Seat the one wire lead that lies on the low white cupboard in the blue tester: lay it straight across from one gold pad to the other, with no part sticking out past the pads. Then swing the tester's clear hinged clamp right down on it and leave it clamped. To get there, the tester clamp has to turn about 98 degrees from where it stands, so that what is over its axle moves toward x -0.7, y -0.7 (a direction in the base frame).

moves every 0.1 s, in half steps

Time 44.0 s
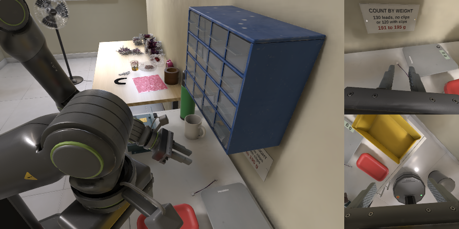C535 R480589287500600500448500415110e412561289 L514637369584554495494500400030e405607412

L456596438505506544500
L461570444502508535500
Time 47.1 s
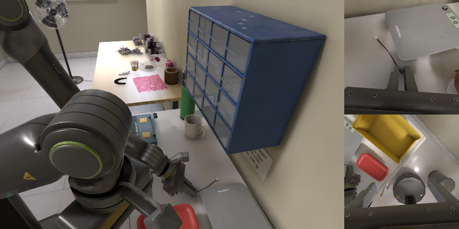C535 R480589287500600500448500415110e412561289 L520664357568573491487501401010e420606395

hold
L493480502
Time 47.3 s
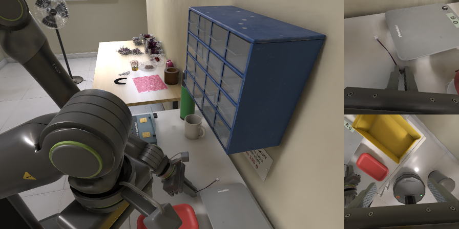C535 R480589287500600500448500415110e412561289 L520664357568573491487500401010e420606395

L487456506499498502500
L480436514499492502500
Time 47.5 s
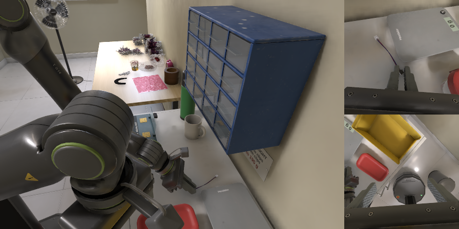C535 R480590287500600500448500415110e412561289 L519658358567574492488500401010e418606397

L469432523499482504500
L460438528500474506500
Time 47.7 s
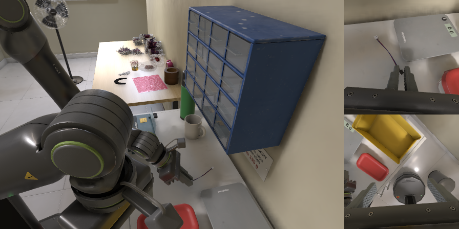C535 R480589287500600500448500415110e411561289 L515650361566575497497499400010e416607399

L451450531501468509500
L441466534499466508500
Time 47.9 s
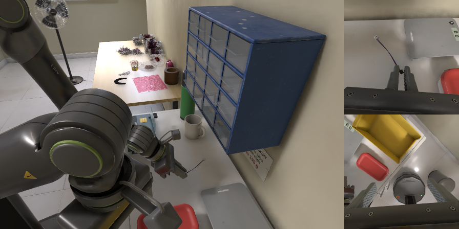C535 R480589287500600500448500414110e411561289 L509645365564577505509499400010e413607400

L436478537500466506500
L433488540501464504500
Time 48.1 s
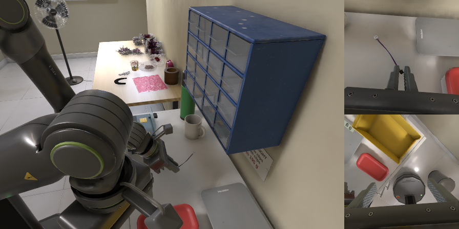C535 R480589287500600500448500414110e411561289 L502644369561578513522499403010e408608401

L431496539501464504500
L429498538503466503500
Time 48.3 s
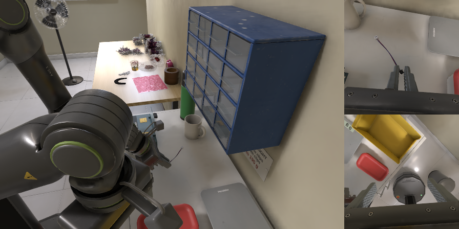C535 R480589287500600500448500415110e411561289 L494644374557579521535499406010e403609401

L429498538503466503500
L432500542502466501500
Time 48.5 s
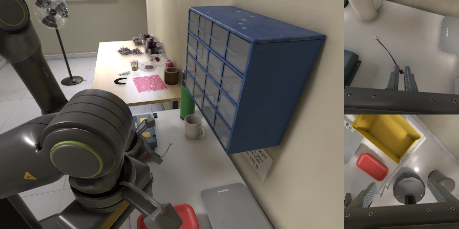C535 R480589287500600500448500414110e412561289 L487643378553580529547500412010e397610400

L435500545503466499500
L440500551504464499500
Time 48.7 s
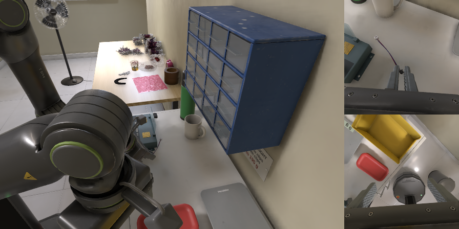C535 R480589287500600500448500415110e412561289 L480644383549579537559501419010e391610400

L444498556504464499500
L450500563505466498500
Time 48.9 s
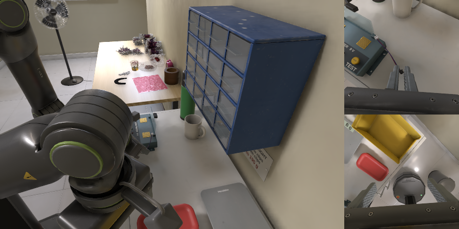C535 R480589287500600500448500415110e412561289 L474644390544578544569502428010e388610402

L459500568506466496500
L466500573506466496500
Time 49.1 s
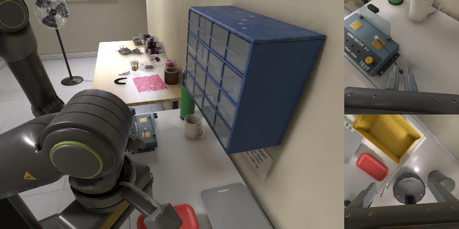C535 R480589287500600500448500415110e412561289 L470644398539576551578502438010e386609406

L473500575506468496500
L479500577506472496500
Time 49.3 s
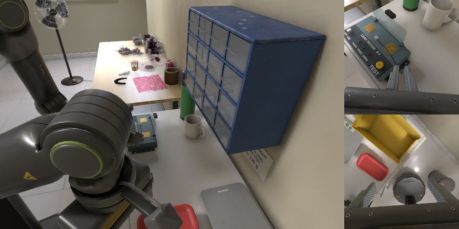C535 R480589287500600500448500415110e412561289 L467644407534575557585501448010e386608411

L483500577506478496500
L487500567503488497500
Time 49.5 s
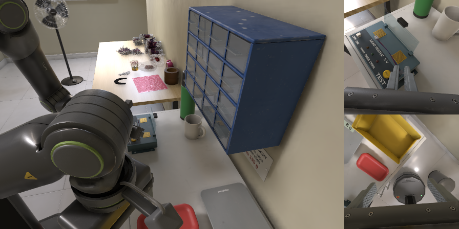C535 R480589287500600500448500414110e412561289 L466644415531573561589501454010e386606419

L488498553
L492498529
